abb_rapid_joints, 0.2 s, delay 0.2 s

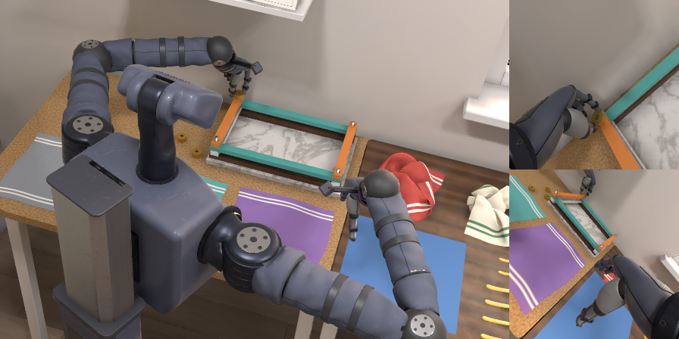R joints 92 83 -78 133 -87 63 -170, 406 -244 932, 0 0 -100, 74 67 0, 96, tips 15 -12 123, 21 106 124, 4 106 125, -13 107 122, -28 104 102. L joints 85 50 -84 95 55 -73 62, 637 274 868, 1 0 -100, -97 -23 -1, 2, tips 3 -35 123, 25 -61 126, 7 -44 70, -10 -40 63, -21 -40 57. Torso joints 565. Base. Camera -675 -733 2144, 59 42 -69, 63 -77 8
T_ROB_R: MoveAbsJ [91.9,82.9,-78.3,133.0,-86.6,63.2,-169.9], vmax, fine, tool0;
T_ROB_R: g_MoveTo 96.0;
T_ROB_R: Set_thumb [15.0,-12.0,123.1];
T_ROB_R: Set_index [21.1,105.6,124.2];
T_ROB_R: Set_middle [4.0,106.3,125.3];
T_ROB_R: Set_ring [-12.5,106.7,121.6];
T_ROB_R: Set_little [-28.1,104.4,102.2];
T_ROB_L: MoveAbsJ [85.2,50.4,-83.8,95.1,54.8,-73.4,61.7], vmax, fine, tool0;
T_ROB_L: g_MoveTo 2.3;
T_ROB_L: Set_thumb [3.2,-35.5,123.3];
T_ROB_L: Set_index [24.9,-61.4,126.3];
T_ROB_L: Set_middle [7.1,-44.3,70.2];
T_ROB_L: Set_ring [-9.7,-40.2,63.0];
T_ROB_L: Set_little [-21.0,-40.2,56.6];
Set_torso [565.1];
Set_base [0.0,0.0,0.0];

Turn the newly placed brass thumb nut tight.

T_ROB_R: MoveAbsJ [91.9,83.1,-78.3,133.1,-86.5,63.2,-170.1], vmax, fine, tool0;
T_ROB_L: MoveAbsJ [85.2,50.3,-83.8,95.4,55.0,-73.5,61.8], vmax, fine, tool0;
T_ROB_L: g_MoveTo 3.3;
T_ROB_L: Set_thumb [-2.5,-31.9,125.2];
T_ROB_L: Set_index [32.1,-60.0,126.4];
T_ROB_L: Set_middle [7.1,-44.3,70.3];
T_ROB_L: Set_little [-20.7,-40.3,56.8];
